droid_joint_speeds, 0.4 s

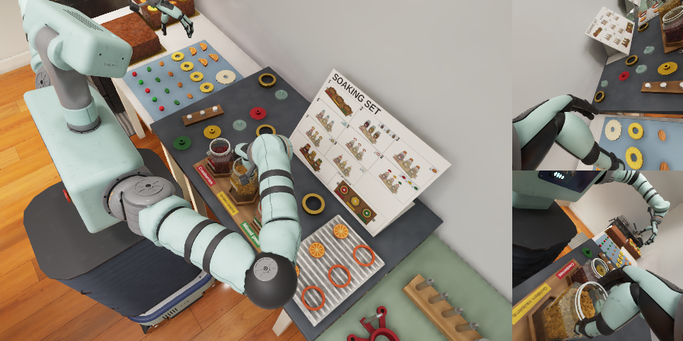R joints 84 96 -69 134 141 -61 -26, 351 -193 993, 1 0 -100, 2 100 0, 54, tips 13 5 105, 18 72 106, 4 72 105. L joints -36 112 51 104 142 -62 -8, 458 366 1053, 0 -1 -100, -76 65 0, 75, tips 12 5 104, 18 -83 105, 3 -83 105. Torso joints 207. Base. Camera 76 -599 1745, 33 42 -84, 81 -59 2

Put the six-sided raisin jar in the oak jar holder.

[-0.06, 0.01, -0.01, 0.02, -0.01, 0.03, -0.08, 0.50, 0.000, 0.000, 0.000, 0.000, 0.000, 0.000, 0.000, 0.000, 0.000, 0.00, 0.00, 0.00, 0.00, 0.00, 0.00, 0.00, 0.06, 0.000, 0.000, 0.000, 0.000, 0.000, 0.000, 0.000, 0.000, 0.000, 0.000, 0.000, 0.000, 0.000]
